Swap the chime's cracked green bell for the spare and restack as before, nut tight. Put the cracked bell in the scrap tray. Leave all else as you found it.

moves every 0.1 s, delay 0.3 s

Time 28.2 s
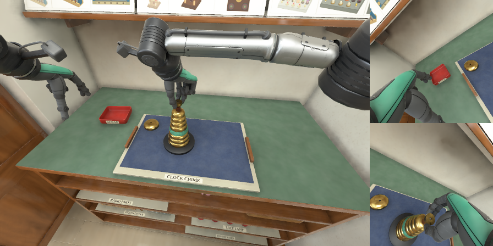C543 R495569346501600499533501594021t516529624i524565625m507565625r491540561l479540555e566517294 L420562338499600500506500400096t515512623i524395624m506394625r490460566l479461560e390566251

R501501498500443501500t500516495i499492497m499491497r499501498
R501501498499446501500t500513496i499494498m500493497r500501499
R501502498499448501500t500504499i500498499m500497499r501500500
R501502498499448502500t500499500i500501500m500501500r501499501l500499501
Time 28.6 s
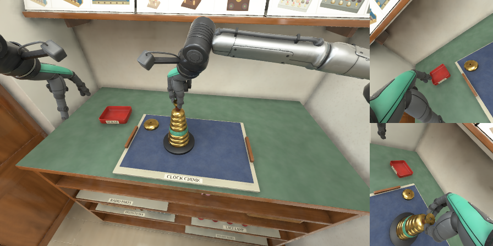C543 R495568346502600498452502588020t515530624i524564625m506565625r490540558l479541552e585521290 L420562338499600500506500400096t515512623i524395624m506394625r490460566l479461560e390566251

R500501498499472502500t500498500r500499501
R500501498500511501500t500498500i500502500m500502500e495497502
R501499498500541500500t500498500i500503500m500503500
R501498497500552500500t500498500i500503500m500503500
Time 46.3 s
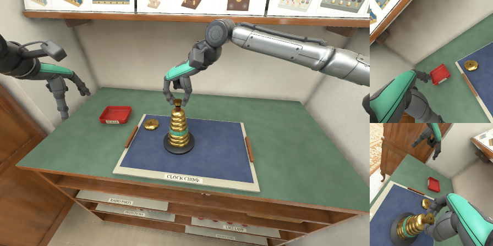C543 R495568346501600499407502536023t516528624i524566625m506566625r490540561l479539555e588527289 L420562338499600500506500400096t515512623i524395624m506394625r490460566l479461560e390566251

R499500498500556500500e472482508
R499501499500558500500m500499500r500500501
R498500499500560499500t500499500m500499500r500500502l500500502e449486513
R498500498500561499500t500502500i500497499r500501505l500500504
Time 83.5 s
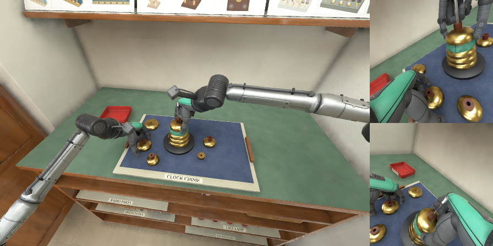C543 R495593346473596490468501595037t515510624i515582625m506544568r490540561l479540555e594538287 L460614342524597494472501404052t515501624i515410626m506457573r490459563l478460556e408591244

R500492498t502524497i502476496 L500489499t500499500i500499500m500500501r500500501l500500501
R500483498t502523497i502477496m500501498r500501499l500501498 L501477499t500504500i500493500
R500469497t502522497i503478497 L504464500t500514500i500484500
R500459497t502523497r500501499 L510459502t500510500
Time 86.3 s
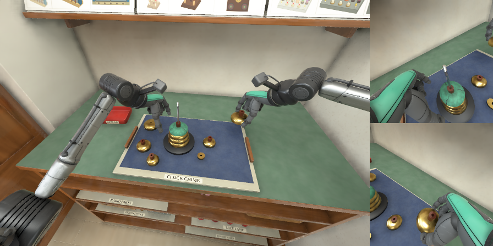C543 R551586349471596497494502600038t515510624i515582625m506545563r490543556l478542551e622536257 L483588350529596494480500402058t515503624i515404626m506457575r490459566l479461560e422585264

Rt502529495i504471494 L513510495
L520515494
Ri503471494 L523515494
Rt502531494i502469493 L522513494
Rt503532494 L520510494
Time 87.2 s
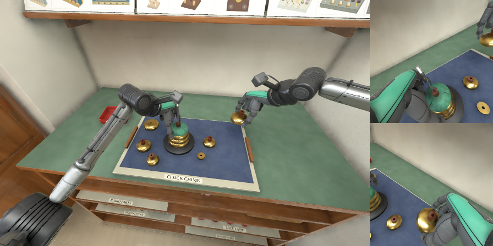C543 R551586349472596497494502600038t515510624i515582625m506545563r490543556l478542551e623536257 L493595348529596494480500402058t515503624i515404626m506457575r490459566l479461560e427588264

Rt503529495i503472494
Rt502528495 Lt500498500i500501500
Lt500492500i500507500
Lt500488500i500510500
Lt500489500i500509500
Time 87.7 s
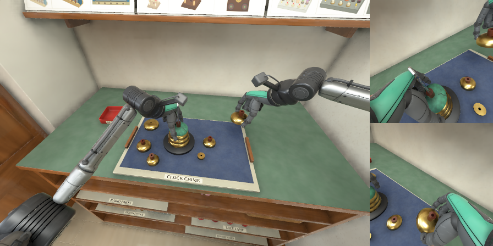C543 R551586349472596497494502600038t515510624i516582625m506545563r490543556l478542551e623536257 L495595347529596494480500402058t515503624i515404626m506457575r490459566l479461560e428588264

Lt500501500i500498500
Lt500494500i500506500m500500498r500500499l500500499
Rt503528496i501473495 Lt501481499i501519499m500500497r500500497l500500497
Lt502467495i502533495m500500497l501500497
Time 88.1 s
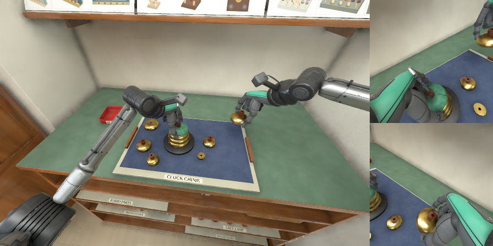C543 R551586349472596497494502600038t515510624i516582625m506545563r490543556l478542551e623536257 L495595347529596494480500402044t515493625i515412626m506457575r490459566l479461560e428588264

Li502531496m500500497r500500497
Lt502467494i503533494m500500497r500500497l501499497
Lm500500497
Lt501468494m500500497r499500497
Lm500500497r499500497l500500498
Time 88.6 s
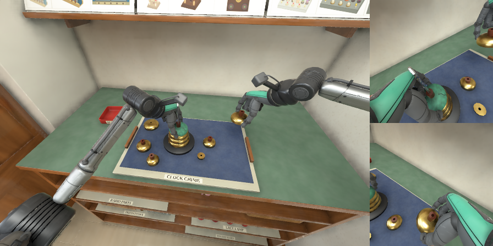C543 R551586349472596497494502600038t516510624i514582625m506545563r490543556l478542551e623536257 L495595347529596494480500402041t516491625i515413626m506457571r491460563l479461557e428588264

hold
Rt502530495i504472495 L500495498m500500497r500499497l500500498
L500487499
L500474499
Rt502531494i503470494 L500462498m500499498r500499499l500499499
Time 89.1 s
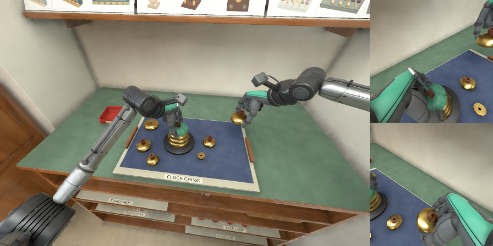C543 R551586349472596497494502600038t516510625i514582625m506545563r490543556l478542551e623536257 L495595347529596494480500402041t515491625i516414626m506457567r490460559l479460554e428588264

Rt502532494i503469493 L500453498
L500451499
L500456499t503467494m500499499r500499499l500499499
L500465498
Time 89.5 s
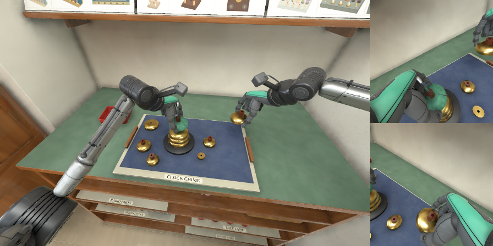C543 R551586349472596497494502600038t516510625i515582625m506545563r490543556l478542551e623536257 L495586347529596494480500402041t515491625i516414626m506456564r490459557l479460552e429585267

L498471499e501478516
L493470502500498500500e493473516
L480472509500494500500e490474513
L465478516500489500500e489480508
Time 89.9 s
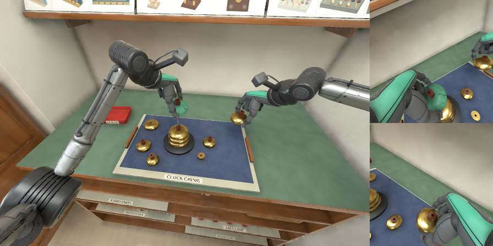C543 R551586349472596497494502600038t515510625i516582625m506545563r490543556l478542551e623536257 L495569347529596494480500402042t515491625i516414626m506455563r490458556l478458551e431577274

L454485522500485500500
L449488524500484500500
L449490525500483500500
L449492525500483500500
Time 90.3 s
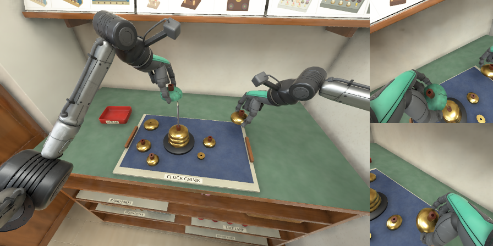C543 R551586349471596497494501600038t515510624i516582625m506545563r490543556l478542551e622536257 L488558351529596496488500401042t515491625i516414626m506455563r490457556l478458551e427569278

L449498525500482500500
L449506524500481501500
L450515523500481501500
L453523522501481501500
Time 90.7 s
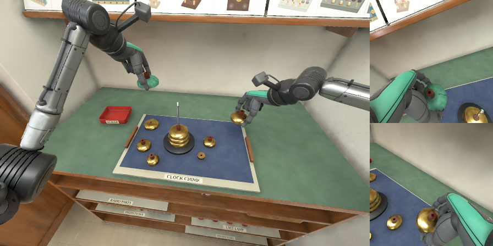C543 R551586349472596497494502600038t515510625i516582625m506545563r490543556l478542551e623536257 L468554362529596503511499401042t515491625i516414626m506455563r490457556l478458551e421564279

Rt502531494i502470493 L457533520501482500500
L462539518501483501500
L464543516500483501500
Rt502530494i504471494 L466544515500483501500
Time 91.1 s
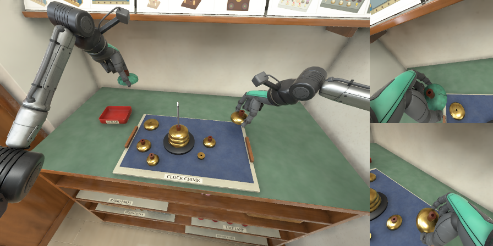C543 R551586349472596497494501600038t515510624i516582625m506545563r490543556l478542551e623536257 L447559372528596509536499407042t515491625i516414626m506455563r490457556l478458551e417563277

Rt502529495i504472495 L466545515500483500500
Rt502528495i504473495 L467545515501483500500
L467545515501483501500
Rt502527495 L467545514501483501500
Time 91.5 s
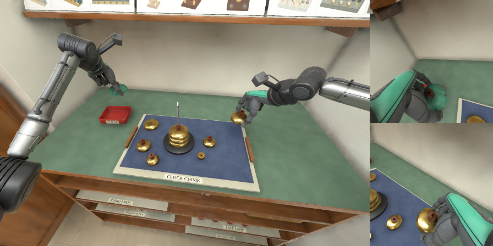C543 R551586349472596497494502600038t515510624i514582625m506545563r490543556l478542551e623536257 L432575380524596515557499418042t515491625i516414626m506455563r490457556l478458551e415567274

L470540512500485501500
L476532509500488501500
L485520504501492501500
L495509499
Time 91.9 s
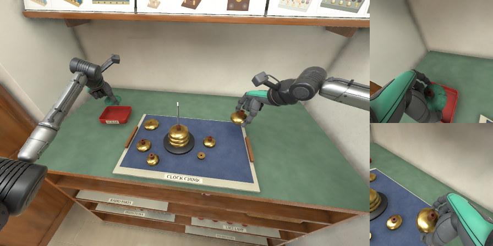C543 R551586349472596497494501600038t515510624i515582625m506545563r490543556l478542551e623536257 L418593388520596520575498433042t515491625i516414626m506455563r490457556l478458551e418569275

Rt502526496i502474495 L500502497
hold
Ri502475496
Rt501525496
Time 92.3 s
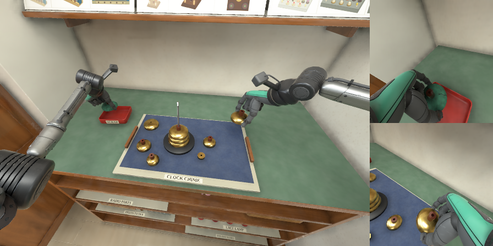C543 R551586349472596497494502600038t515510624i515582625m506545563r490543556l478542551e623536256 L410602391517596522582499443042t515491625i516414626m506455563r490457556l478458551e420567277

Ri502476496
Ri502475496 L504503495t503472496i501527496
Rt502526496i503474495 L510511494t503476497i501524497
L512521494t503479498i501521498
L507528495t501480498i501519499
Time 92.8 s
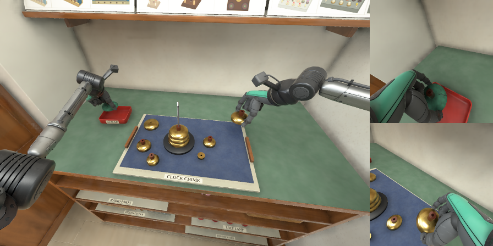C543 R551586349472596497494502600038t515510624i515582625m506545563r490543556l478542551e623536256 L411602392517596523582499443042t515491625i516414626m506455563r490457556l478458551e420567277

L502528495t500482498i501518499
Rt502527496i502473495 L500520495500499500500t500482498i502517499
L500510495t500483499i502517499
L500503495t500484499i502516499
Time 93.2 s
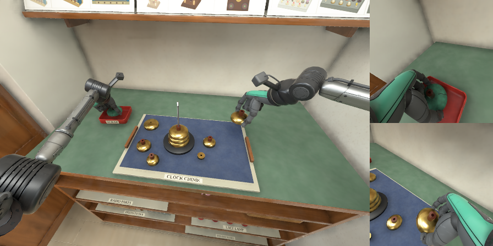C543 R551586349472596497494502600038t515510624i516582625m506545563r490543556l478542551e623536257 L414611391517596523582499443042t517492625i514414626m506455563r490457556l478458551e422570276

Rt502528496i502472495
Rt502529495 Lt500484499i501515499
hold
Ri503471494 L500500495t500488500i501511500
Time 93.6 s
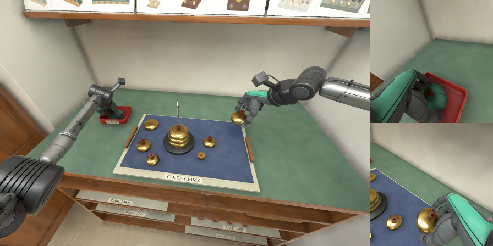C543 R551586349472596497494501600038t515510624i515582625m506545563r490543556l478542551e623536257 L414616391516596523583499443043t516492624i515414626m506455563r490457556l478458551e424571276

Lt500496500i500504500
Lt500501500i500499500
Lt500501500
Lt500502500i500498500
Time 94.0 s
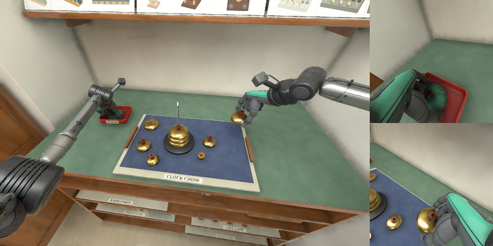C543 R551586349472596497494502600038t515510624i515582625m506545563r490543556l478542551e623536257 L414616391516596523583499444043t516492625i515413625m506455563r490457556l478458551e424571276

Lt500502500i500498500
Lt500506500i500494500m500501502r500501501l500501501
Li500493500m500501506r500503503
Li500493500r500502506l501502505
Lt499502500i500497500m500500506l501501504
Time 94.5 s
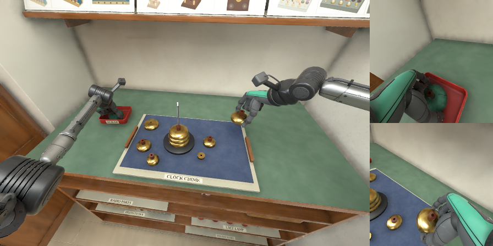C543 R551586349472596497494502600038t515510624i515582625m506545563r490543556l478542551e623536257 L414616391516596523583499444047t516495624i515411625m506455563r490457556l478458551e424571276

Li500501500m500500506
Lt499500500i500503500r500500502l501501503
Lm500500504r500500502
Lt500495501i500504501m500500501r500500504l500500503
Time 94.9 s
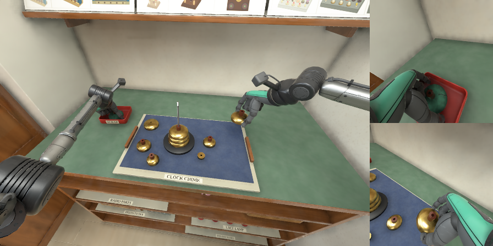C543 R551586349472596497494502600038t515510624i515582625m506545563r490543556l478542551e623536257 L414616391516596522583499444055t516500625i515403625m506456569r490460561l479460555e424571276

Lt501500500i500501500m500500501r500500502l500500502
Li500500499r500500502
L500492495t500502499i500499499l500500501
L500477495
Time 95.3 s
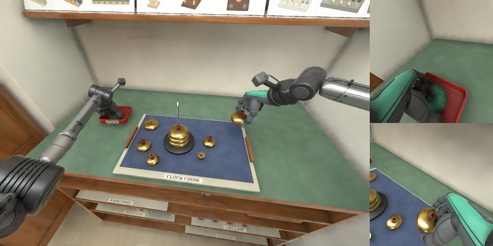C543 R551586349472596497494502600038t515510624i515582625m506545563r490543556l478542551e623536257 L414616391516596523583499444052t515499625i515407626m506456574r490460565l479461558e424571276

L503466495500501500500t500501500i500498501
L507465494500502500500
L513473491499506501500t500501500i500499500
L518483489498511503500
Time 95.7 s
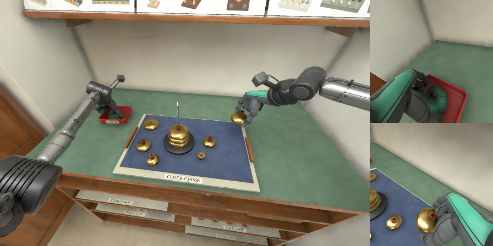C543 R551586349472596497494502600038t515510624i515582625m506545563r490543556l478542551e623536256 L414610391516596523583499444054t515500624i515406625m506456574r490460566l479461559e423571276

L524493487497516504500
L529499486497519504500
L532501485497520505500
L533501484497520505500e504500502
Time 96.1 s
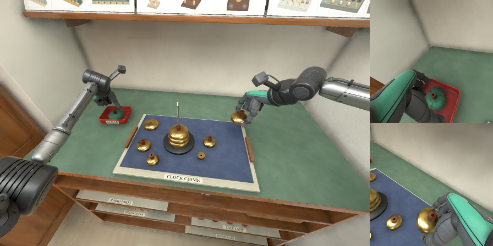C543 R551586349472596497494502600038t515510624i515582625m506545563r490543556l478542551e623536257 L420601389516597519576501435056t515501624i515405625m506456574r490460566l479461560e421570275

L534500483497519505500e504499503
L533501483497519505500e506499504
L534501484497520505500
L534501484497520505500
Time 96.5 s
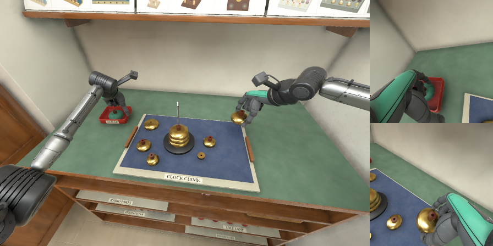C543 R551586349472596497494502600038t515510624i515582625m506545563r490543556l478542551e623536257 L433601383513599511555502417056t515501624i515405625m506456574r490460566l479461560e420574272

L534500484497520504500
L533501484497519504500
L530501485497517504500
L525501487497514504500
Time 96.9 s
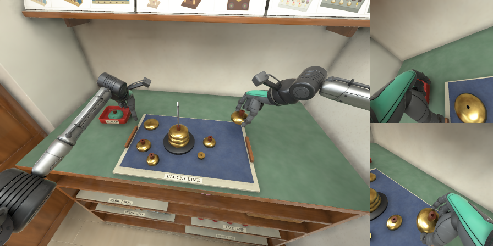C543 R551586349472596497494501600038t515510624i515582625m506545563r490543556l478542551e623536257 L446601377507600505530502405056t515501624i515405625m506456574r490460566l479461560e419576271

L516500491498510502500
L508500495
L501501497500501500500
L500501498
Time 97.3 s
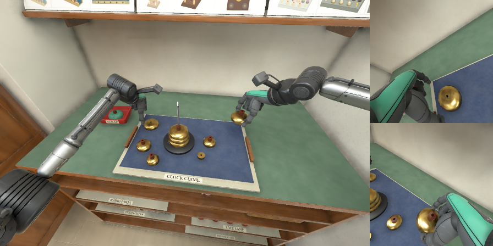C543 R551586349472596497494502600038t515510624i515582625m506545563r490543556l478542551e623536257 L457601372501600500508500400056t515501624i515405625m506456574r490460566l479461560e421576271

hold
hold
Lt500501500i501498500m500500504
Lt500505500i504495500m499495522
Lt500508500i507491500m499477542
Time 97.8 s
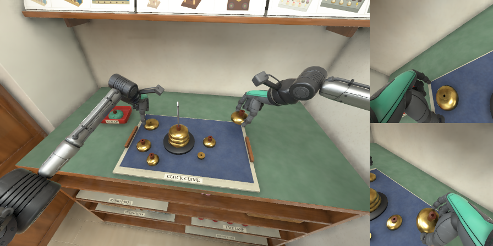C543 R551586349472596497494502600038t515510624i515582625m506545563r490543556l478542551e623536257 L458601372501600499506499400056t515501624i515405625m506456574r490460566l479461560e421576271

Lt500509499i507491499m500446545
Lt500506499m501447529
Lm502459509
Li501500500m501482500
